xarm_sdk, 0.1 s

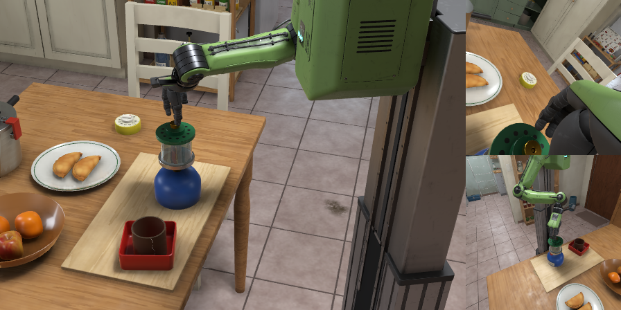R 326 -430 264, 0 -3 -100, 19 -98 3, 34, tips 15 22 124, 24 71 126, 6 71 125, -10 41 63. Base. Camera 395 953 1086, -13 -82 -56, -99 15 1
arm.set_servo_cartesian([325.8, -430.5, 264.1, 178.6, 0.2, 10.8])
arm.set_gripper_position(301)
arm.move_thumb(14.6, 22.2, 124.3)
arm.move_index(24.1, 71.3, 125.7)
arm.move_middle(5.9, 71.1, 124.9)
arm.move_ring(-10.4, 40.8, 63.1)
base.move(0.0, 0.0, 0.0)

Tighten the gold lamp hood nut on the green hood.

arm.set_servo_cartesian([326.8, -429.8, 263.1, 178.3, 0.3, 13.8])
arm.set_gripper_position(314)
arm.move_thumb(14.7, 21.4, 124.3)
arm.move_index(24.1, 71.8, 125.8)
arm.move_middle(5.8, 71.9, 124.9)
arm.move_ring(-10.4, 40.5, 65.2)
